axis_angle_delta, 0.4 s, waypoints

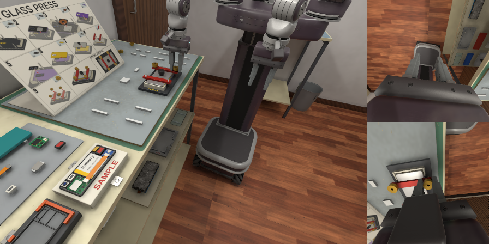R 381 -276 904, 0 0 -100, -17 98 -1, 24. L 411 53 947, -1 -1 -100, 0 -100 1, 40. Base. Camera 1017 42 1253, -68 -28 -68, -43 90 6

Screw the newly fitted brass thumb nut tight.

right position: 0.1 0.1 -0.1; rotation: 0.00 0.00 1.00 55.8; gripper: 3.6
left position: 0.0 0.1 0.0; rotation: 0.65 -0.02 0.76 0.6
base: 0.0 0.0 0.0
